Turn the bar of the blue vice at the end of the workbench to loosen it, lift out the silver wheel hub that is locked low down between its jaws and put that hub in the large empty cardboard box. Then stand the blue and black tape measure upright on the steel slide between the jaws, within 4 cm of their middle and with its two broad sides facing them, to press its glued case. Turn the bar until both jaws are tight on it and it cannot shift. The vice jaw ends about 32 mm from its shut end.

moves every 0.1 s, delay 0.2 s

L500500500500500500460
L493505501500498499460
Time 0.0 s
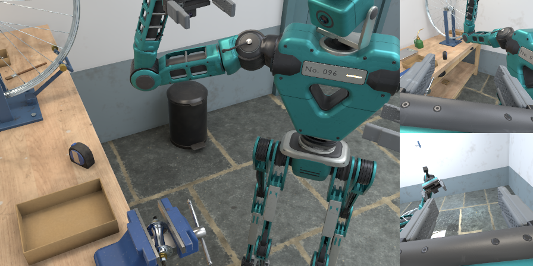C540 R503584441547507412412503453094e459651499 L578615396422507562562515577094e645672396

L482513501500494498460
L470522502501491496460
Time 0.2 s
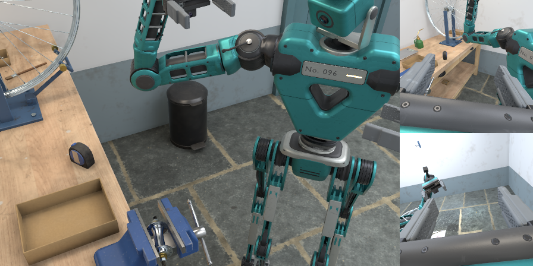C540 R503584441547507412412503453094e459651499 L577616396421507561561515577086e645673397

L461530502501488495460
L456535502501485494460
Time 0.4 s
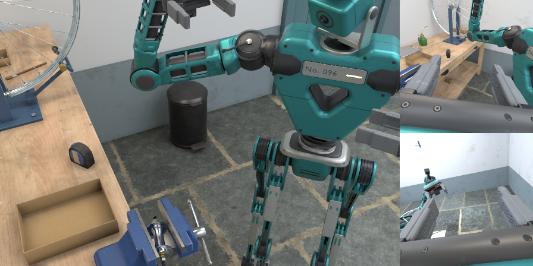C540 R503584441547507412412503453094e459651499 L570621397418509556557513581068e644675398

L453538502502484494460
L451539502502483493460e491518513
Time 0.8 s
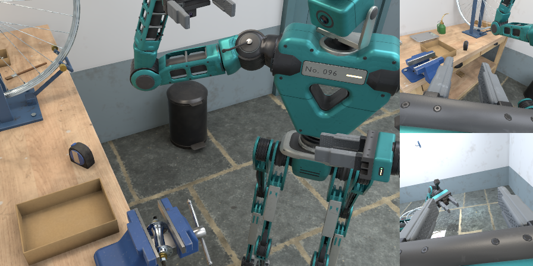C540 R503584441547507412412503453094e459651499 L550637398408517536537506593032e642683404

L454542501501482493500
L454542501501482493500
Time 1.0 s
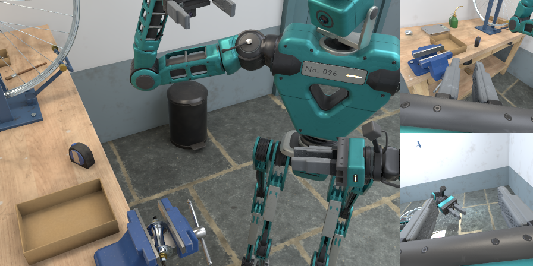C540 R503584441547507412412503453094e459651498 L539646398405521524526504597014e639686406

L455542501501482493500e469518523
L458541501502482493500e457524538
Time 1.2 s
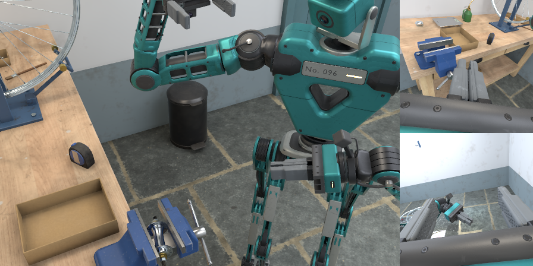C540 R503584441547507412412503453094e459651499 L529655399404526512513502599000e634689410

L461539502502483493500e452524549
L468533501501486494500e458517547
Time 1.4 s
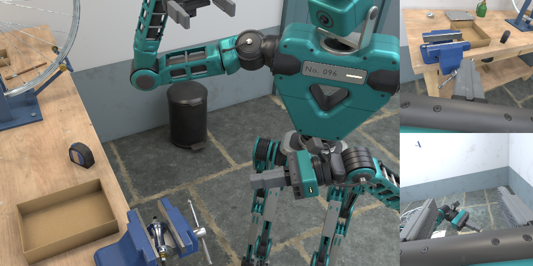C540 R503584440547507412412503453094e459651499 L520664399405531499500501600000e626695417

L477525501501490496500e469510538
L487515500500494497500e482505524
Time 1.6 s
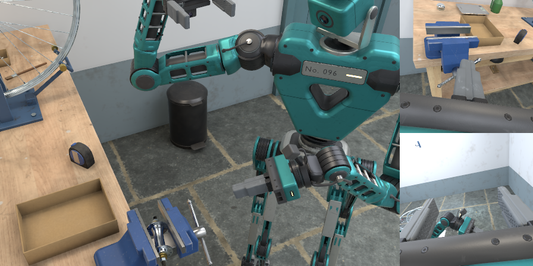C540 R503584441547507412412503453094e459651499 L512671400407535490489500599000e616699428

L495506500
hold
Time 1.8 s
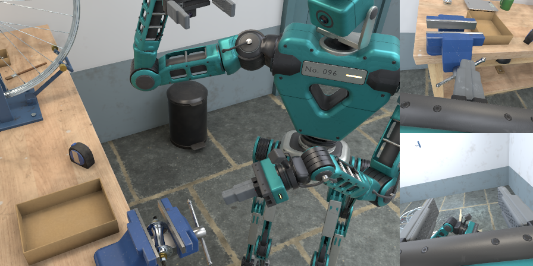C540 R503584441547507412412503453094e459651499 L509675400408537485484500599000e612700434

hold
L499501500501500501500
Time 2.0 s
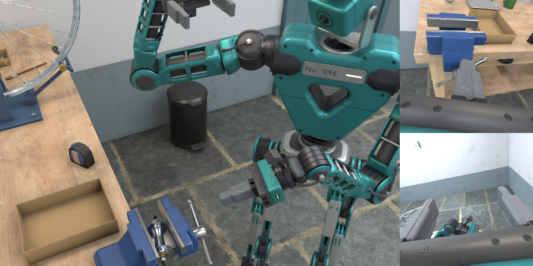C540 R503584441547507412412503453094e459651498 L509675400409537485484501599000e612700434

L495506497500500504500
L491512495499500507500e509504501
L486518493498501511500e512505500
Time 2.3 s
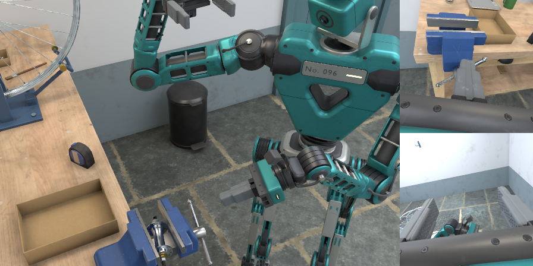C540 R503584441547507412412503453094e459651498 L508676400408536485484500599000e612700435

L483520492498502513500
L482517491499501510500
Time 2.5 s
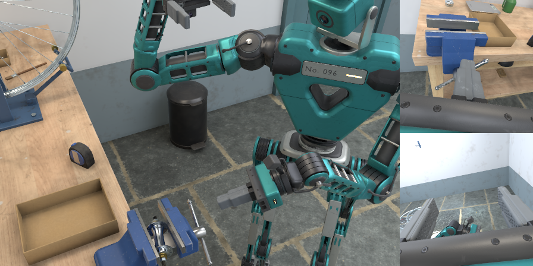C540 R503584441547507412412503453094e459651498 L506679398406530485484500599000e615701435

L482512490499500505500
L481508491499500503500
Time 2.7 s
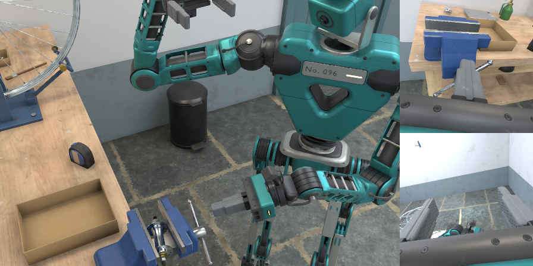C540 R503584441547507412412503453094e459651499 L502684397403521486486500599000e615701435

L481506494
L483505508e490496500
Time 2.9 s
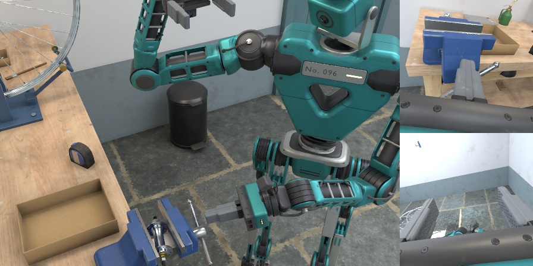C540 R503584441547507412412503453094e459651499 L498686394403518486486500599000e613700433

L485507523e496500504
L488520531e503503504
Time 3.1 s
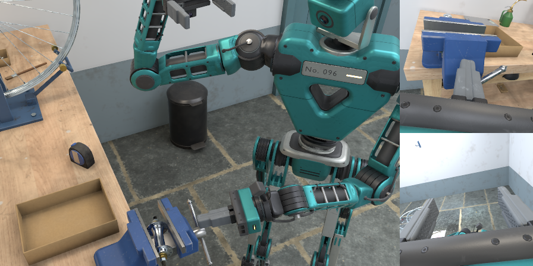C540 R503584440547507412412503453094e459651499 L494687394402517486486500599000e610699433

R500501499 L492534528e507505505
R497510492503502499500 L498550519e510506505
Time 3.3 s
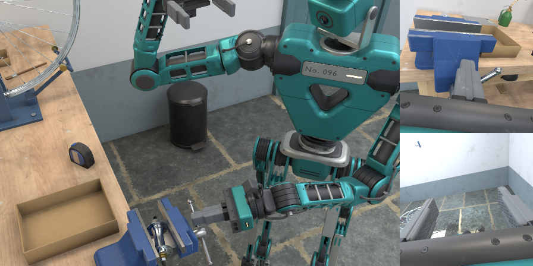C540 R503584441547507412412503453094e459651498 L491689400402516485485500599000e611699434

R493519485506505499500 L506555505e513505499
R492526477509508498500 L514549486e517500483
